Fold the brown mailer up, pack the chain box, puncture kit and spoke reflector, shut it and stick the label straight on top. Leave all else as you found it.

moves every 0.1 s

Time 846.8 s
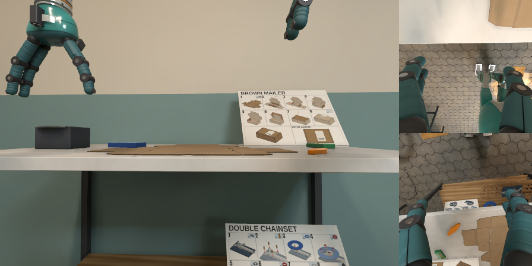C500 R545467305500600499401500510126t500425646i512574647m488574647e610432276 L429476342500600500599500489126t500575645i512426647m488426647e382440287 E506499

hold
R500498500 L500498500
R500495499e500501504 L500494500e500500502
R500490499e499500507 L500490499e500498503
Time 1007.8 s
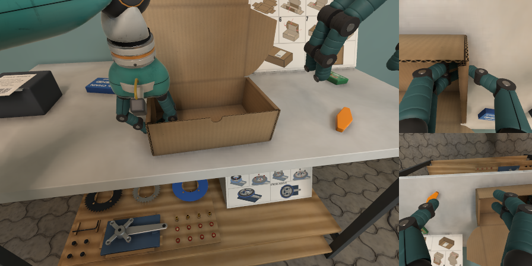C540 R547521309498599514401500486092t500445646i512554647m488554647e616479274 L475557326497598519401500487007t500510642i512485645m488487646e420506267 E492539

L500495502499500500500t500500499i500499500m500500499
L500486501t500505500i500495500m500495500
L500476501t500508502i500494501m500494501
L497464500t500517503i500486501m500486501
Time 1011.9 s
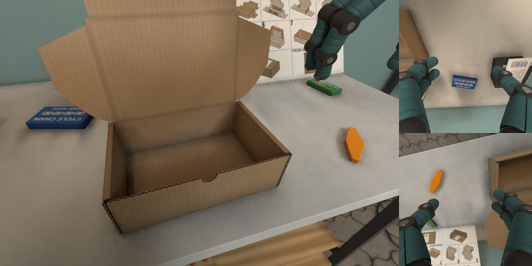C540 R547520309498599514401500485092t500445646i512554647m488554647e616479274 L428520291498599514401500486091t500555646i512446647m488446647e371476238 E492539

R512508503498508500500t500513500i500490500m500489500 L500496509500491500500t500505500i500495500m500495500
R519512505497512501500i500489500m500488500 L500495514500487500500
R522515507497516501500t500501500i500501500m500500501 L499495519500484500500
R524516507497517501500t500499500i500499500m500499500 L499496522500482500500t500501500e509495516
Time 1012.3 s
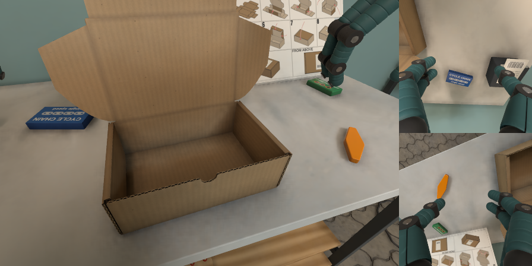C540 R554525311499599510400499503073t500455646i512546647m488545647e620480270 L428518297495599513405500468100t500559646i512442647m488442647e374477243 E492539

R525516507496518500500t500495500i500497500m500496500 L499497524500482500500e510490517
R525516507496518501500t500501500i500496500m500497500 L499498525501482500500e511493517
R525517507496517501500t500504500i500496500m500496500 L499499526501481500500
R525517507496516500500i500496500 L498500526500481501500
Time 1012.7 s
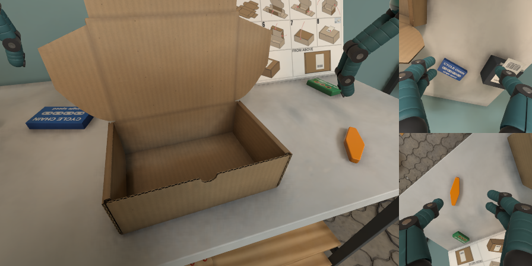C540 R565532314500600504404499529073t500454646i512544647m488543647e624481265 L427518308492599511418500443101t500560646i512442647m488442647e379474250 E492539

R522514507497515500500 L498500527500482501500e514495517
R517511505498512500500t500503500i500497500m500497500 L499500526501482500500e513490516
R512508503499509500500t500510499i500493499m500492499 L499499527501482500500e514492516
R506505501t500502500i500498500m500498500 L498500526501482500500
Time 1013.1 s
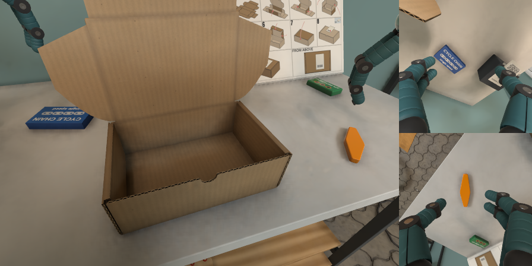C540 R573537316500600500411500546062t500460646i512539647m488539647e625482263 L427518319489599508436499423101t500560646i512442647m488442647e385472258 E492539

R502501501500501500500t500498500i500502500m500502500 L498500527501482500500
L498501527501482500500
Rm500503500 L499502526500482501500
L499503526501482501500
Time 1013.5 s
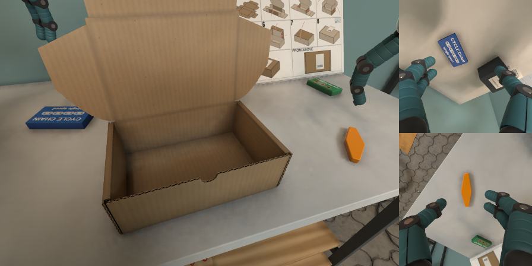C540 R573538316500600500412500547065t500458646i512541647m488540647e625482263 L426518331487599505459499409101t500560646i512442647m488442647e393472265 E492539

L498506525501482500500
L498513524501481500500
L499520522501482500500
L500531516501485500500
